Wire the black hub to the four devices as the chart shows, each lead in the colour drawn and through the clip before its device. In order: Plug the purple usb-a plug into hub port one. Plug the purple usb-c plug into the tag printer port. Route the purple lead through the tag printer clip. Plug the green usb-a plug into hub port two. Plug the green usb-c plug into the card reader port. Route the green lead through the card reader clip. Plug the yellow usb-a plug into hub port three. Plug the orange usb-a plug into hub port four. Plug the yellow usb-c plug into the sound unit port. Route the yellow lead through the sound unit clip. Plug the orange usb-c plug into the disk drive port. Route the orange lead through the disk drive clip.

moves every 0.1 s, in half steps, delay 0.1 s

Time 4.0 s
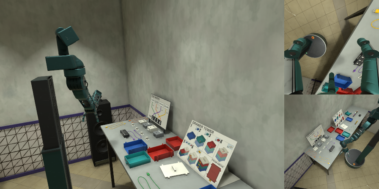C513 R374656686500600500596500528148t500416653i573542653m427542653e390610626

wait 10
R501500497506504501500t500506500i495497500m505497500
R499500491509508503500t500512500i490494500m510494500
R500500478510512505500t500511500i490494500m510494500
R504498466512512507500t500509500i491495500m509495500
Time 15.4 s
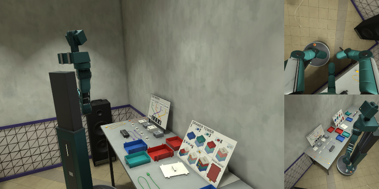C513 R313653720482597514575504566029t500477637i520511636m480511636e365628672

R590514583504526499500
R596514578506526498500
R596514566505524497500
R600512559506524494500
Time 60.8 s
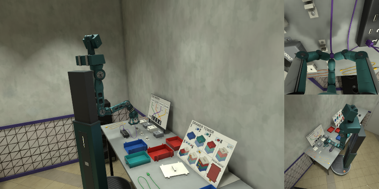C513 R468689725495597524405488529007t500486637i513508637m495503632e396638686

R590464448516538502500t500505497i493496496m497501502
R599484443517540501500t500504498i494497497m497502503
R600496442518540498500t500503498i495497497m497502502
R599500443517540496500i496498497
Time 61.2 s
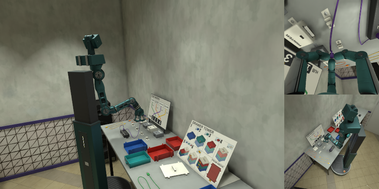C513 R487680715502593537417481553008t500486637i513508637m493504633e408638689

R595504445516538495500t500502498m497501501
R573516458511530495500i497498498
R543526474507522496500
R520526490503512498500t500504497i495497496m501499499
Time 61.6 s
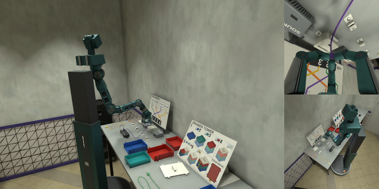C513 R506682704515588545433476570010t500486637i513508637m491505635e420635688

R505518497t500505497i493496495m503498498
R500508500
R498502501499500498500i492496495
Ri493496495
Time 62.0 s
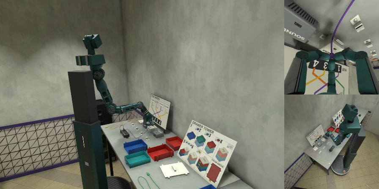C513 R509686703519587546437475573009t500486637i513508637m492504633e421635688

hold
R500500500i494497496
Rt500504497i494497496m499501500
Rm499501501
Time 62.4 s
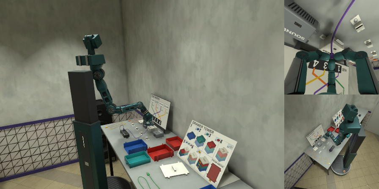C513 R509686703519587546436475573008t500486637i513508637m493504633e421635688

Rt500504498i495497497
hold
Ri494497496
R500502500
R499512503495500503500t500503498i495498497m499501501
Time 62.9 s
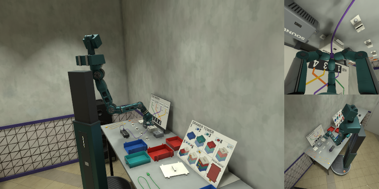C513 R509686703519587546436475573009t500486637i513508637m492505634e421635688

R499524503491502504500i496498497
R501534502492502503500i496498497
R501538502495500503500i496498497
R500530500498500501500t500502498m499501500
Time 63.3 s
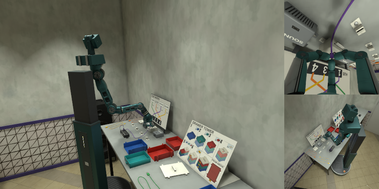C513 R509690703518589542438478575010t500486637i513508637m491505634e422635688

R500520500502500499500
R499512498
R499504498502500499500t500504497i494497496m502499499
Rt500505496i493497495m503498498
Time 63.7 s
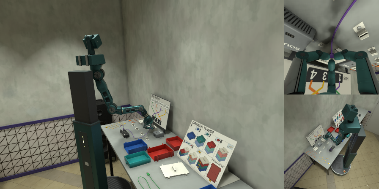C513 R509695703517589542438477575011t500486637i513508637m490506634e422635688

Rt500506496i492496494m504498497
Rt500505497i493497496m502499499
R500504500t500504498i494497497m499500501
R500508500502500499500t500503498i495498497m498501502
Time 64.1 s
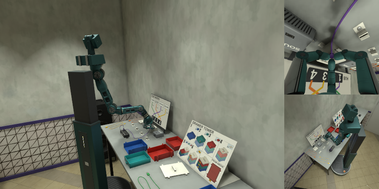C513 R509695703518589542437477575008t500486637i513508637m493504632e422635688

R500508500509500496500i496498497m497502502
R499510498516500495500i496499498
R499508498514500493500t500502499i497499498m498501501
R497506499511500495500t500501500i498500499
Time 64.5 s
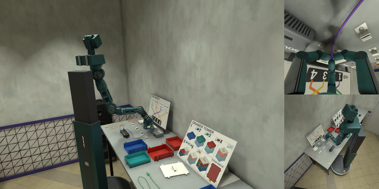C513 R509697703520586547437474573009t500487636i513507636m491505634e421635687

R497508499i498500500m499501501
R498510501i498500500
Ri498500500
Ri498500500
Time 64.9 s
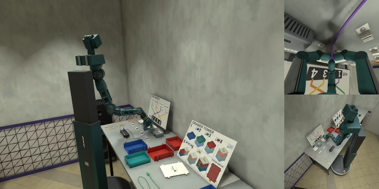C513 R509697703522583552436472572010t500487636i512507636m490506635e420635687

Ri499500500
Ri499500500
Ri499500500
Ri498500500
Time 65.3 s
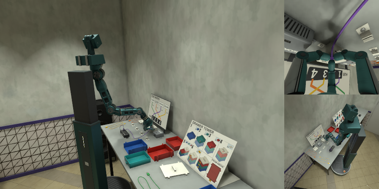C513 R509697703522583552436472572010t500487636i513507636m490506635e420636687

Ri497499499m501500499
R498504501t500503499i494498497m504498497
R498500501t500506497i491496495m507496495
R498498501t500507496i490495494m508496494
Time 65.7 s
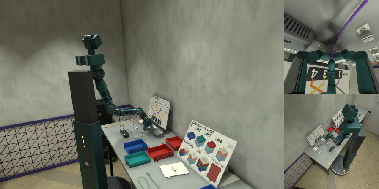C513 R509697703522583552436472572009t500487636i512507636m490506634e420636687

R498494501498500501500i490495494
R498488501491500504500t500506497i492496495m505497496
R498484501484504508500t500504498i493497497m504498497
R493488507483520511500i493497497
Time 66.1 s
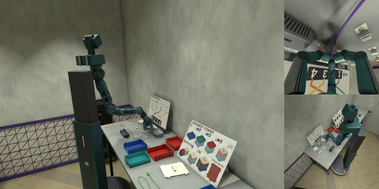C513 R509696703520585549437473573008t500488635i512507635m491505634e420636687

R486498511486540511500i493497496
R482502512487550513500i492497495
R480502510487552513500t500505497i491496495m505497496
R482500512487552513500t500506496i491496494m506497495
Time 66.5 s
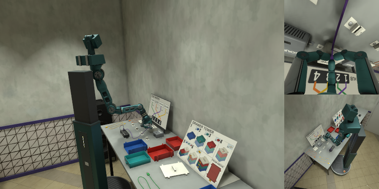C513 R506695704523591534459477588008t500488636i512507636m491505634e420635690

R482502512487552513500i490495494m507496494
R483502511487552513500i490495494
R483504511489548512500i490495494
R494510509490530511500i491495494
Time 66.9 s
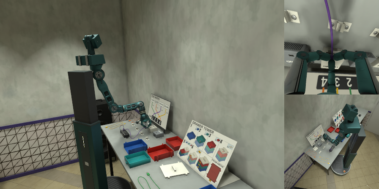C513 R502696706524596515498485599007t500488636i512507636m491505634e425634695

R501516504495510510500
R504514502t500505497i492496495m505497495
R506510501t500504498i494497496m504498496
hold
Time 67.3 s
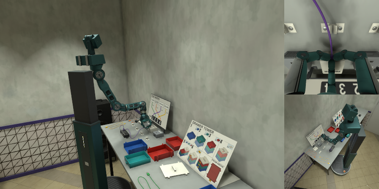C513 R501698707519598508512490599007t500488636i512507636m491505634e431631698

R501500502500500500500i493497496
R500500500i493497496
hold
hold
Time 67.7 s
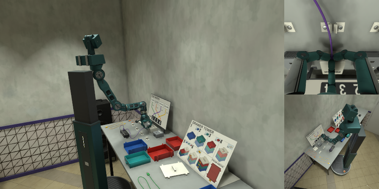C513 R502699707519598508512490599008t500488636i512507636m491505634e431631698

R504500502
R507500503
R507498503
R504498502
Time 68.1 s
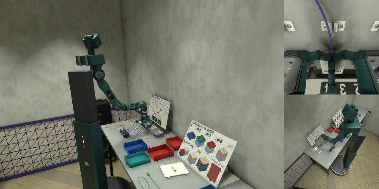C513 R503699707519598508512490599008t500488636i512507636m491505634e432631699

R507496503t500505497i492496495m505498496
R508494505t500506496i491495494m506497495
R509494503502500496500i490495494m507497495
R512494504503500491500
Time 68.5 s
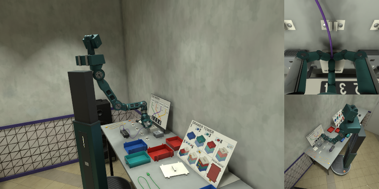C513 R503698708519598508512490599005t500488636i512507636m494503632e433630699

R513492506506500487500m502499499
R517492508506500484500i491495494
R519494507507500481500
R517496508509500480500i491495494m500500501
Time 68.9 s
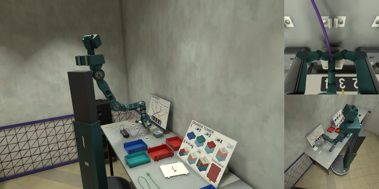C513 R504696708528595511511485598005t500487636i512507636m496502631e429632698

R516498506508500483500
R513500506506500487500t500506496i491495494
R513498506509500480500m501500499
R513498506510500472500i491496495
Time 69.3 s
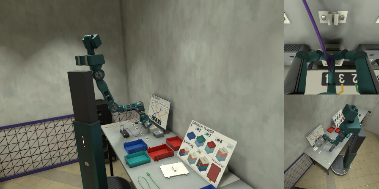C513 R505696709538591516509479597007t500486637i513508637m495503632e424634696

R509500503509500477500t500506497i492496495m501499499
R506498501506500487500m502499499
R500494500502500496500t500506497i491496495m504498497
R497490499498500504500i491496495
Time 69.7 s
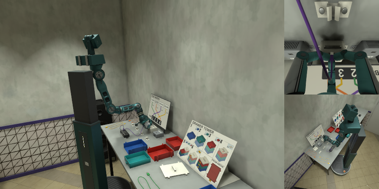C513 R507695709549585521506473596006t500487636i512507636m494503632e418636693

R497488499495500510500i492496495
R498488501494500513500t500504498i494498497m501500499
R505488504494500513500t500503499i495499498m499500500
R509492506496500512500i495499498
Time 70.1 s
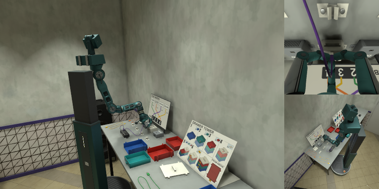C513 R506693709543588518508477597005t500487636i512507636m495503632e420635694

R506496506497500507500t500503499i496499498
R501498502i496499498
Ri496499498
Ri496500498
